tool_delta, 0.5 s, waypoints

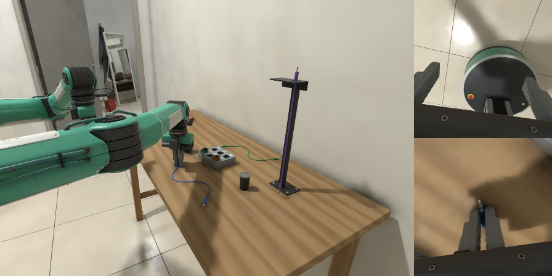R -107 415 780, 0 100 -1, 97 0 -24, 8. L -406 298 744, 0 100 0, 54 0 -84, 110. Camera 427, 0 37 93, 100 -1 0

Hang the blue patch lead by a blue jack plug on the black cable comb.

R484535322481524529492 L500500500500500500500
